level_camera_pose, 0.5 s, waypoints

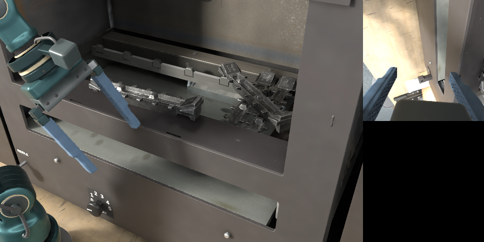R -115 363 471, 49 87 -4, 64 -33 69, 80. Camera 489, -2 57 82, 100 3 0
R471591368549587496564467569080

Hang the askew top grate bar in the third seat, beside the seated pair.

R481577377552585506584449483034
